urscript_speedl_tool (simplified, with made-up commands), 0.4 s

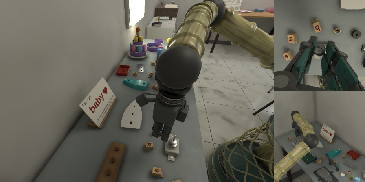R 75 358 219, -2 100 0, 48 1 88, 21. Camera 1279, -1 65 76, 100 2 0

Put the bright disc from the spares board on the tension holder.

speedl(in_tool([-0.089, 0.055, 0.021, 0.00, -0.01, -0.18]), a=5)
rq_move(255)
